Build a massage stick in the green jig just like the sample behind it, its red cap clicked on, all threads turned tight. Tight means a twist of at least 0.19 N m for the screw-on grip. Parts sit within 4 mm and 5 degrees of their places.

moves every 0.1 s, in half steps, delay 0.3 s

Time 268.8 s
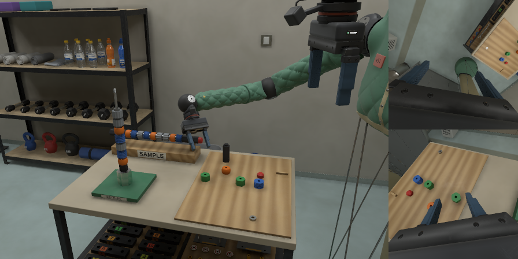C522 R504647562528571435408500460058e596608665 L558542399500600500493500600110e660507327

R561542512502474499500
R550534510500480500500
R533520507500488500500
R521512505500492500500
R509506503
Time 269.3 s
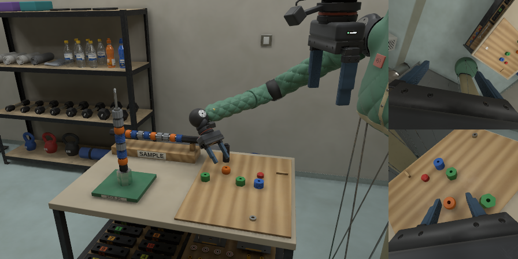C522 R525663565546571446424500435058e603611668 L558542399500600500493500600110e660507327

hold
hold
hold
R501508502
R503520501
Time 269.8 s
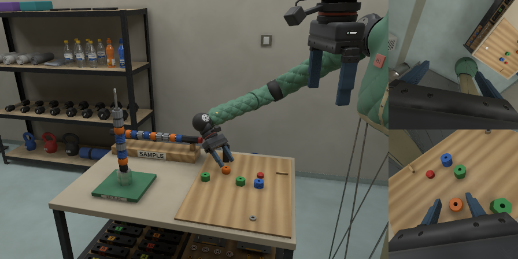C522 R530666566550571449429500430058e604612668 L557542399500600500493500600110e660507327

R503532501
R501534502
R501528502
R501518502
hold
hold
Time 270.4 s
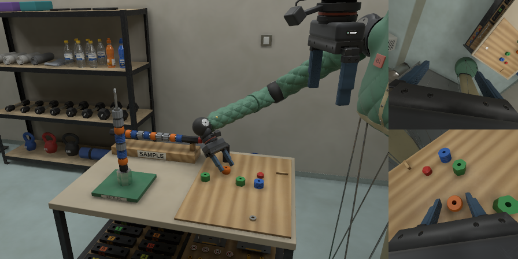C522 R530673566550570449429500430058e604614667 L558542399500600500493500600110e660507327

R501498502500500500468
hold
hold
hold
hold
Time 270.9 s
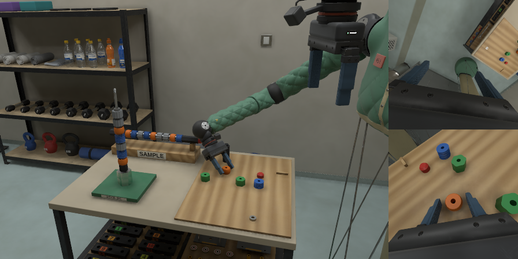C522 R530675566550570449429500430058e604615666 L558542399500600500493500600110e660507327

hold
R502496503
R502484503
R501468502
R493442500500504500500
R483420500500508500500
R461412500500516500500
